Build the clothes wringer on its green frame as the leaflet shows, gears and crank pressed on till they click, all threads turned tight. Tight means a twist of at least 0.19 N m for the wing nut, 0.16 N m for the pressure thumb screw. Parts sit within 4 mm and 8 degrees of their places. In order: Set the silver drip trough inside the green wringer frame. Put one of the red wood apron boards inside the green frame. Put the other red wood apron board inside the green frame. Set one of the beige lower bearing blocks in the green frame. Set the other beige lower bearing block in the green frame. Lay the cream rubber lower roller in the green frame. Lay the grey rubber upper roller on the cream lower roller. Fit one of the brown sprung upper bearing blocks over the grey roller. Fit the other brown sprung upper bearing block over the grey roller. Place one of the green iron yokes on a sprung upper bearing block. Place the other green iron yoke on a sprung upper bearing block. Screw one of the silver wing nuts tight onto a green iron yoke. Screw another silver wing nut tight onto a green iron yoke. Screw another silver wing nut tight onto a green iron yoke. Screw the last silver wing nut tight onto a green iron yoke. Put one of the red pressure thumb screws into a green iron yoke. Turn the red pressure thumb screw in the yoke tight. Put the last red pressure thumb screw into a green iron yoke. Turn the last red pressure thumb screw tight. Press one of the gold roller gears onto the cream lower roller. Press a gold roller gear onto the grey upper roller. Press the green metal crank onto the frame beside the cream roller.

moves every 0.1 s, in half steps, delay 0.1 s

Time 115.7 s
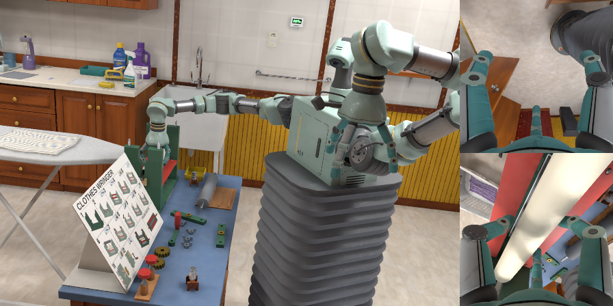C520 R440676675500600499599500490081t500451647i541525647m458525647e507611697 L571578463500600500463500593142t500582647i571459647m429459647e639537467

Rt500501500m500499500
R503482500
R503452500
R514428500
R536420501
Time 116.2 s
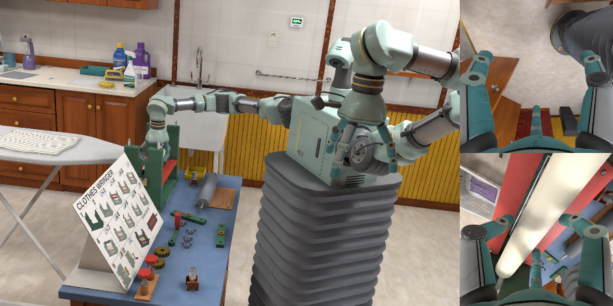C520 R440672675500600499599500490083t500451647i543525647m457525647e507610697 L570578463500600500463500593142t500582647i571459647m429459647e639537467

R572440502
R609474502500502500500
R638512503
R653544503501502498500
R656562505500502500500
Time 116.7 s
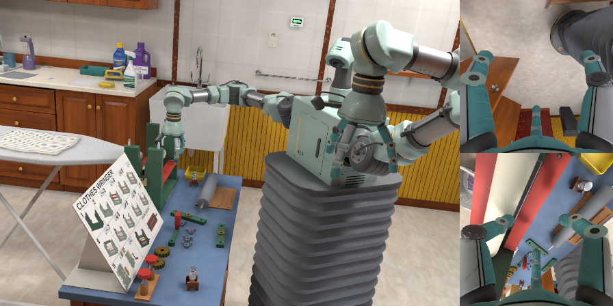C520 R458665675499600499599500489083t500451647i543524647m457525647e519602707 L571578463500600500463500593142t500582647i571459647m429459647e639537467

R657568507500502500500
R653568509500504500500e586450534
R648562510
R620560507
R583558505
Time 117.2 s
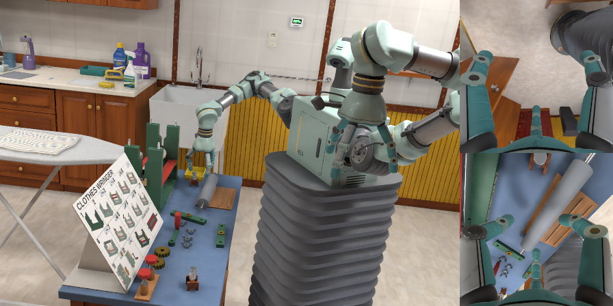C520 R490680677499600500599501487083t500451647i543524647m457525647e539591716 L571578463500600500463500593142t500582647i571459647m429459647e639537467

R545548503
R519528501
hold
hold
hold
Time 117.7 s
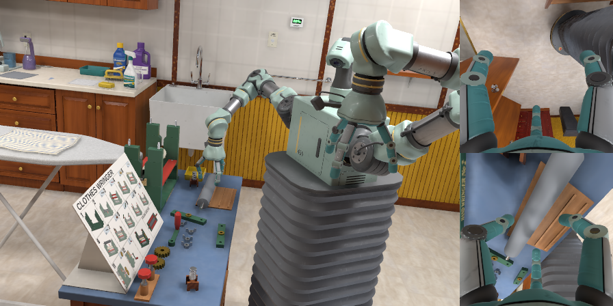C520 R498688677499600500599501487083t500451647i543524647m457525647e542589717 L570578462500600500463500593142t500582647i571459647m429459647e638537467

hold
hold
hold
R499498502
hold
hold
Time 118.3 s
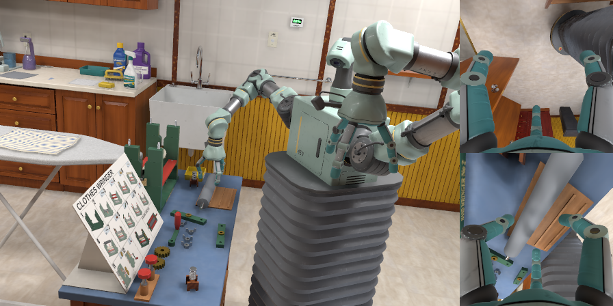C520 R498688677500600500599500487083t500451647i543524647m457525647e542589717 L571578463500600500463500593142t500582647i571459647m429459647e638537467

R502498501
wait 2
R503518502t500503500i497498500m503498500
R503540502501502498500t500507499i491495499m509495499
R503562502t500501500i499500500m501500500
R502568501t500498500
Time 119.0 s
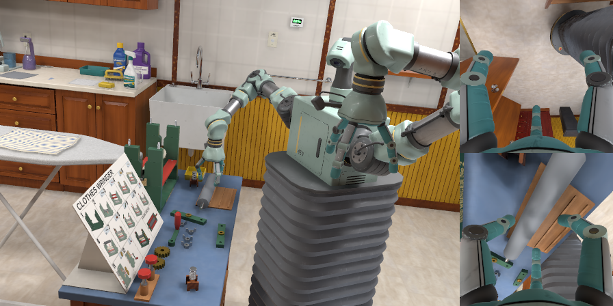C520 R498691678500600500599500487076t500454646i540523647m460523647e541591716 L571578462500600500463500593142t500582647i571459647m429459647e638537467

R502562501500500500500
R503550500m498501500
R503528500
R503512500
hold
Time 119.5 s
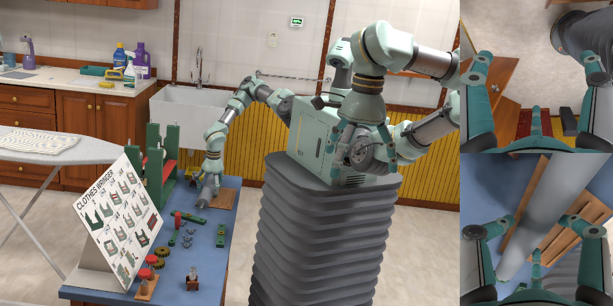C520 R498703678501600500599499486079t500452646i541524647m459524647e535596715 L570578463500600500463500593142t500582647i571459647m429459647e639537467

hold
hold
Rt500504500i496498500m504498500
Rt500512500i490494500m510494500
Rt500512500i490494500m510494500
Rt500512500i489494500m511494500
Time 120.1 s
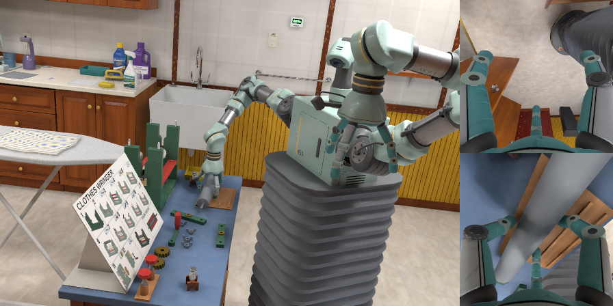C520 R498703678500600500599500486071t500457647i537522647m462522647e534597715 L570578463500600500463500593142t500582647i571459647m429459647e639537467

Rt500501500i496497500m505497500
Rt500507498i492495497m508495497
Rt500514496i485490494m515490494
Rt500520494i479487491m520487491
R503492500t500519494i482488492
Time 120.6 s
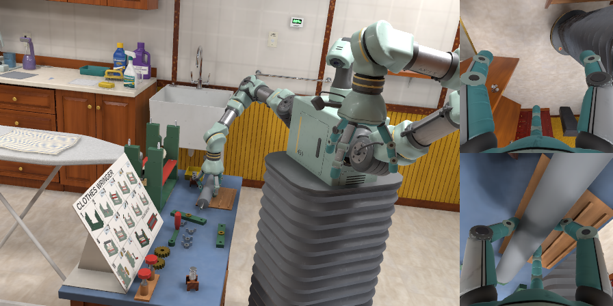C520 R498704678500600500599500486054t500461647i528518646m472518646e534597714 L570578463500600500463500593142t500582647i571459647m429459647e639537467

R500472500t500522494i483487493m517487493
R496448499i486487493
R479418495
R464398492
R445372488
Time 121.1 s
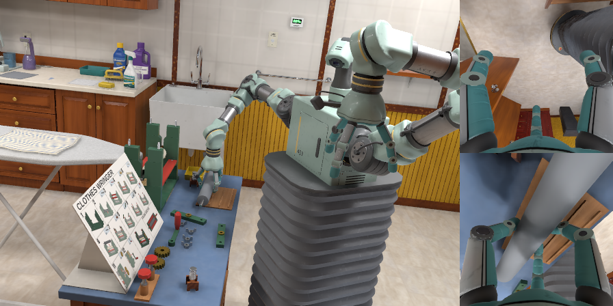C520 R497698678501600500599499486047t500462647i522518644m478518645e536594715 L570578463500600500463500593142t500582647i571459647m429459647e639537467

R433358487499498502500
R427350485
R427352485
R427352485500498500500
R427352485
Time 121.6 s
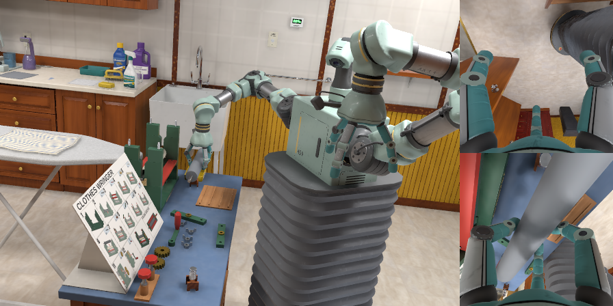C520 R483670676500600500599500487046t500462647i522518644m479518645e537591715 L570578463500600500463500593142t500582647i571459647m429459647e639537467

R426354487
R424358485
R420376488
R415398491e407530448 Le497500500
R404434498500498500500e407516444
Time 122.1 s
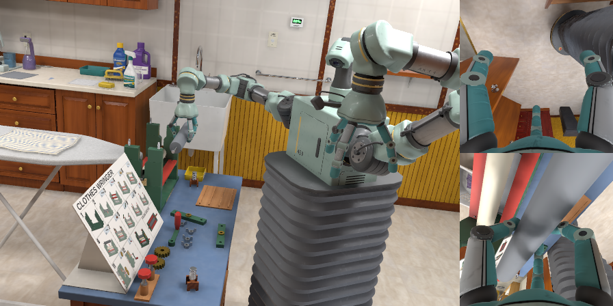C520 R466641673500600500599500488046t500462647i522518644m479518645e524597710 L570578463500600500463500593142t500582647i571459647m429459647e639537467

R397466503e416496442
R397502507e426492445
R406526511e440490453
R434542510
R464544506
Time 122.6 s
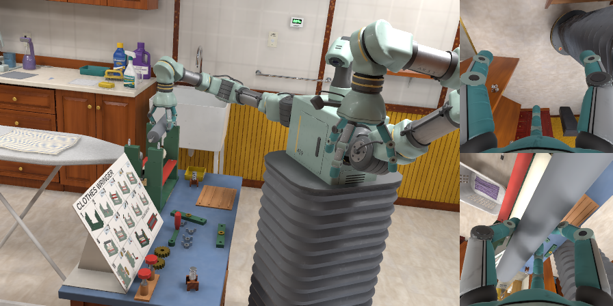C520 R445636674501600499599499489046t500462647i521518644m479518645e507598698 L570578463500600500463500593142t500582647i571459647m429459647e639537467

R489530502
R500512500
hold
hold
hold
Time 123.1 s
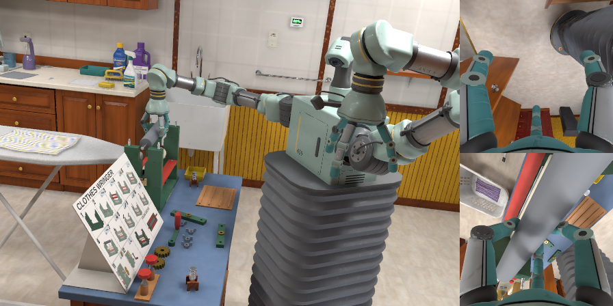C520 R439643675501600500599499489046t500462647i521517644m479518645e505599696 L570578463500600500463500593142t500582647i571459647m429459647e639537467

hold
hold
hold
R507490497
hold
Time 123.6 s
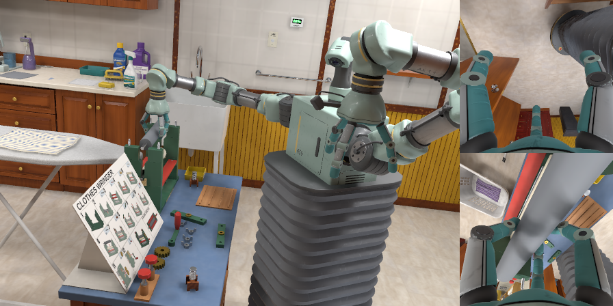C520 R439643675501600500599499489046t500462647i521517644m479518645e505600696 L570578463500600500463500593142t500582647i571459647m429459647e639537467

hold
hold
hold
R502514497496500502500
R502536497493500503500
R502560497
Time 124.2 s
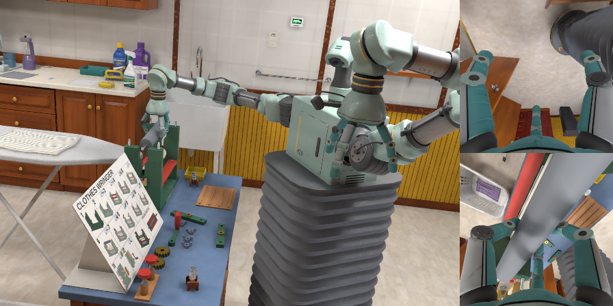C520 R440645675501600499599499489046t500462647i521517644m479518645e505600696 L570578463500600500463500593142t500582647i571459647m429459647e639537467

R504568498
R504564498
R504554498
R504542498
R504536498
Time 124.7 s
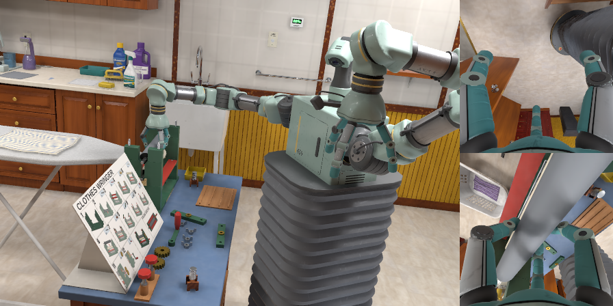C520 R439660675500600497599499489046t500462647i521517644m479518645e507606697 L570578463500600500463500593142t500582647i571459647m429459647e639537467

R504522498
hold
hold
hold
hold
R503500500t500518494i489490495m510490494
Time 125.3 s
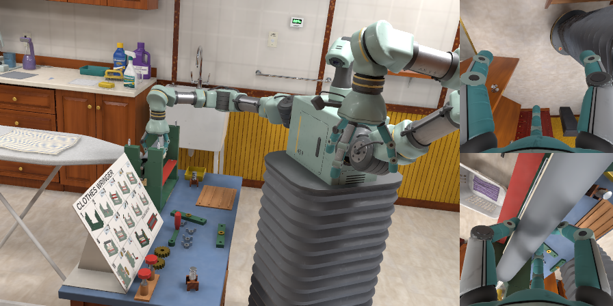C520 R439664674500600497599500489046t500462647i521517644m479518645e507608697 L570578463500600500463500593142t500582647i571459647m429459647e639537467

Rt500507498i501497500m498497500
Rt500493500i515505503m484505502
Rt500489500i520508502m480508502
Rt500488499i521508501m479508501
Rt500494500i512503500m489503500
Ri504500500m496500500
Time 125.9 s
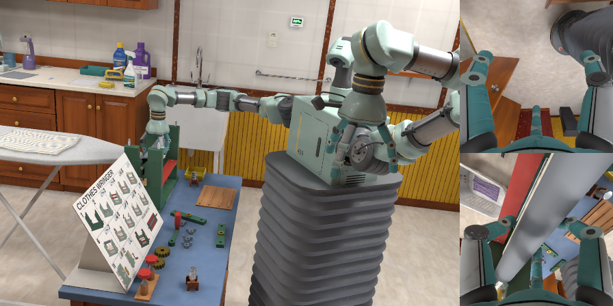C520 R439664674500600497599500489077t500452647i538524647m461525647e507608697 L571578463500600500463500593142t500582647i571459647m429459647e639537467

hold
R503480500
R503454500
R515428493500496500500
R534414483500488500500
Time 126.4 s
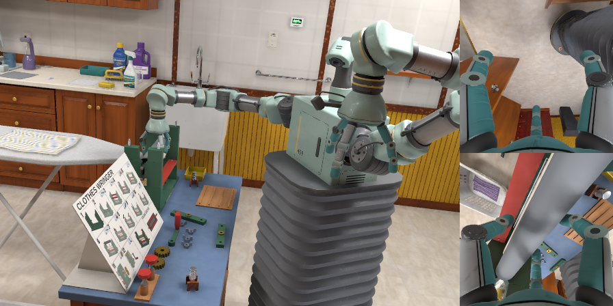C520 R439662674500600497599500489083t500451647i543525646m457525647e507607697 L570578463500600500463500593142t500582647i571459647m429459647e639537467

R564418462502476501500
R591430442500464503500
R605446422499456502500
R607460409500452500500
R596472396500450500500
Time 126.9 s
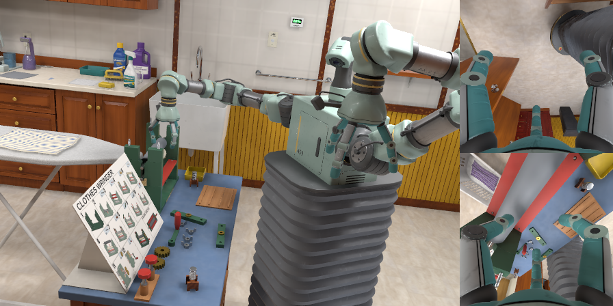C520 R452647666499600498600501507083t500451647i543525646m457525647e513601703 L571578463500600500463500593142t500582647i571459647m429459647e639537467

R584486386500448500500
R570500378498448499500
R560514368498448499500
R550526361500450500500
R540536354500450500500
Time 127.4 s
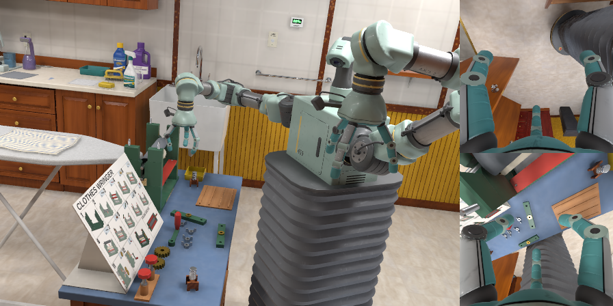C520 R469644642499600498590502544083t500451647i543525646m457525647e509602699 L570578462500600500463500593142t500582647i571459647m429459647e639537467

R532542348500450500500
R529544346500450500500
R527546345500450500500
R529546346500450500500
R528546348500450500500
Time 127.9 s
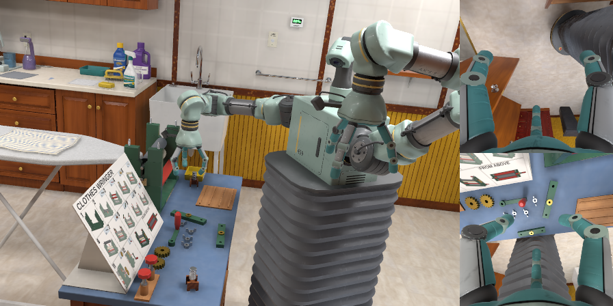C520 R476654610500600499568501573083t500451647i543525647m457525647e490610678 L570578462500600500463500593142t500582647i571459647m429459647e639537467

R528546348499450502500
R528546348499450502500
R526546347497448500500
R528546348500448500500
R528546348500450500500
